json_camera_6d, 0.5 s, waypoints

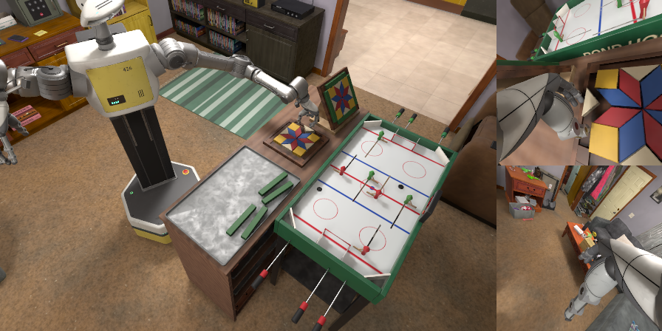R -733 -62 947, 0 63 77, 5 77 -63, 104, tips 9 -10 133, 25 112 135, 7 113 135, -11 113 131. L 307 -225 1590, -20 61 76, -98 -18 -10, 48, tips 13 -19 134, 26 -82 135, 7 -83 136, -11 -44 71. Base. Camera 1129, 0 -64 -77
{"right": {"position": [-0.733, -0.062, 0.947], "rotation": [0.999, -0.035, 0.035, 0.050, 0.774, -0.631], "gripper": 0.104, "thumb": [0.009, -0.010, 0.133], "index": [0.025, 0.112, 0.135], "middle": [0.007, 0.113, 0.135], "ring": [-0.011, 0.113, 0.131]}, "left": {"position": [0.307, -0.225, 1.590], "rotation": [-0.076, 0.768, -0.636, -0.978, -0.183, -0.104], "gripper": 0.048, "thumb": [0.013, -0.019, 0.134], "index": [0.026, -0.082, 0.135], "middle": [0.007, -0.083, 0.136], "ring": [-0.011, -0.044, 0.071]}, "base": [0.000, 0.000, 0.000]}

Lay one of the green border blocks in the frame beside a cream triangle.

{"right": {"position": [-0.733, -0.063, 0.947], "rotation": [0.999, -0.037, 0.034, 0.050, 0.774, -0.631], "gripper": 0.104, "thumb": [0.009, -0.010, 0.133], "index": [0.025, 0.112, 0.135], "middle": [0.007, 0.113, 0.135], "ring": [-0.011, 0.113, 0.131]}, "left": {"position": [0.286, -0.212, 1.581], "rotation": [-0.076, 0.768, -0.636, -0.978, -0.183, -0.104], "gripper": 0.048, "thumb": [0.013, -0.019, 0.134], "index": [0.026, -0.082, 0.135], "middle": [0.007, -0.083, 0.136], "ring": [-0.011, -0.044, 0.071]}, "base": [0.000, 0.000, 0.000]}
